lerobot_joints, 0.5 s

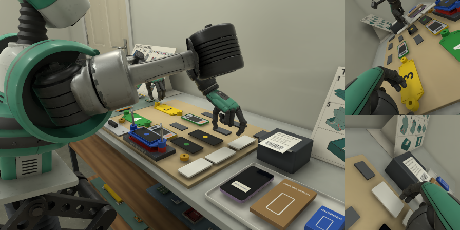R joints 117 33 -116 94 75 -98 134, 558 -209 73, 0 -1 -100, 26 -97 1, 70, tips 15 4 124, 24 89 125, 7 89 125, -10 40 66, -21 39 60. L joints 85 41 -68 41 120 -84 -87, 628 290 57, 3 -17 -99, -13 98 -17, 50, tips 15 -14 124, 24 -80 126, 7 -79 125, -10 -41 66, -21 -39 59. Torso joints 193. Base. Camera -77 -699 437, 59 72 -37, 77 -64 -3
{"right_j1.pos": 116.6, "right_j2.pos": 32.6, "right_j3.pos": -116.3, "right_j4.pos": 94.2, "right_j5.pos": 75.1, "right_j6.pos": -97.8, "right_j7.pos": 134.1, "right_grip.pos": 73, "right_thumb_x.pos": 14.9, "right_thumb_y.pos": 4.4, "right_thumb_z.pos": 124.5, "right_index_x.pos": 23.8, "right_index_y.pos": 89.0, "right_index_z.pos": 125.3, "right_middle_x.pos": 6.7, "right_middle_y.pos": 89.2, "right_middle_z.pos": 125.1, "right_ring_x.pos": -9.9, "right_ring_y.pos": 40.4, "right_ring_z.pos": 66.1, "right_little_x.pos": -21.4, "right_little_y.pos": 39.1, "right_little_z.pos": 59.6, "left_j1.pos": 84.9, "left_j2.pos": 40.7, "left_j3.pos": -68.1, "left_j4.pos": 41.4, "left_j5.pos": 120.3, "left_j6.pos": -84.2, "left_j7.pos": -87.1, "left_grip.pos": 52, "left_thumb_x.pos": 15.1, "left_thumb_y.pos": -14.2, "left_thumb_z.pos": 123.9, "left_index_x.pos": 24.2, "left_index_y.pos": -79.6, "left_index_z.pos": 125.8, "left_middle_x.pos": 6.5, "left_middle_y.pos": -79.5, "left_middle_z.pos": 125.3, "left_ring_x.pos": -10.0, "left_ring_y.pos": -40.5, "left_ring_z.pos": 65.9, "left_little_x.pos": -21.5, "left_little_y.pos": -38.8, "left_little_z.pos": 59.4, "t1.pos": 192.6, "forward.pos": 0.0, "left.pos": 0.0, "turn_left.pos": 0.0}

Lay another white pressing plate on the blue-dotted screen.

{"right_j1.pos": 111.8, "right_j2.pos": 28.1, "right_j3.pos": -117.0, "right_j4.pos": 76.7, "right_j5.pos": 78.3, "right_j6.pos": -98.2, "right_j7.pos": 136.2, "right_grip.pos": 73, "right_thumb_x.pos": 15.1, "right_thumb_y.pos": 3.9, "right_thumb_z.pos": 124.4, "right_index_x.pos": 23.8, "right_index_y.pos": 89.2, "right_index_z.pos": 125.3, "right_middle_x.pos": 6.7, "right_middle_y.pos": 89.4, "right_middle_z.pos": 125.2, "right_ring_x.pos": -10.0, "right_ring_y.pos": 40.5, "right_ring_z.pos": 66.2, "right_little_x.pos": -21.4, "right_little_y.pos": 39.2, "right_little_z.pos": 59.4, "left_j1.pos": 84.8, "left_j2.pos": 40.7, "left_j3.pos": -68.1, "left_j4.pos": 41.4, "left_j5.pos": 120.3, "left_j6.pos": -84.2, "left_j7.pos": -87.2, "left_grip.pos": 53, "left_thumb_x.pos": 15.2, "left_thumb_y.pos": -14.3, "left_thumb_z.pos": 123.9, "left_index_x.pos": 24.2, "left_index_y.pos": -79.8, "left_index_z.pos": 125.8, "left_middle_x.pos": 6.0, "left_middle_y.pos": -79.4, "left_middle_z.pos": 125.5, "left_ring_x.pos": -9.9, "left_ring_y.pos": -40.6, "left_ring_z.pos": 65.7, "left_little_x.pos": -21.2, "left_little_y.pos": -38.8, "left_little_z.pos": 59.4, "t1.pos": 193.2, "forward.pos": 0.1, "left.pos": 0.0, "turn_left.pos": 0.0}
